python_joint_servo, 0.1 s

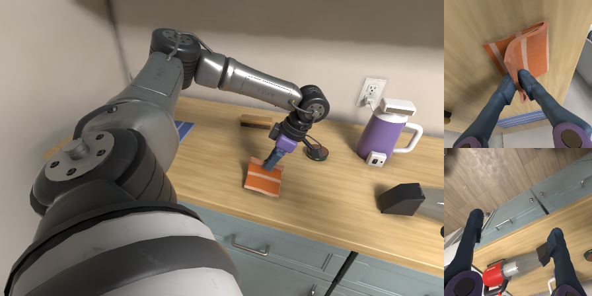R joints 98 2 -83 83 -83 98 -98, 442 56 1106, 0 0 -100, 0 100 0, 100. L joints 104 67 -121 95 -90 91 -18, 417 482 944, -27 21 -94, -70 -71 5, 3. Torso joints 282. Camera 77 79 1386, 34 72 -60, 90 -43 0
right.servo_j([1.706, 0.042, -1.445, 1.454, -1.452, 1.716, -1.712])
right.gripper.move(0.100)
left.servo_j([1.807, 1.162, -2.117, 1.663, -1.566, 1.581, -0.315])
left.gripper.move(0.003)
torso.move(0.282)

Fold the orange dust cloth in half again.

left.servo_j([1.734, 1.091, -2.101, 1.451, -1.425, 1.600, -0.509])
left.gripper.move(0.000)
